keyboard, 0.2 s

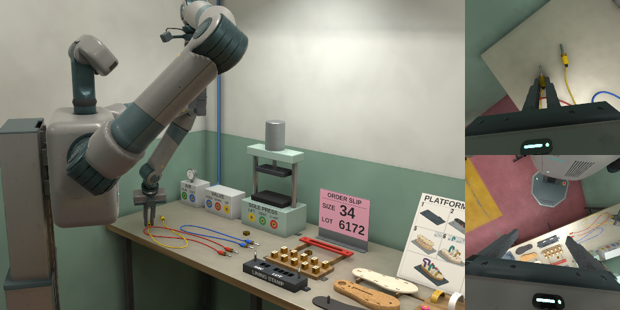R -100 229 1514, 0 100 0, -25 0 97, 128. L -350 814 2160, -11 93 36, 96 0 29, 14. Base. Camera 832, 0 23 97, 100 0 0

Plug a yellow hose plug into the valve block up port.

L> d3 r21 x14
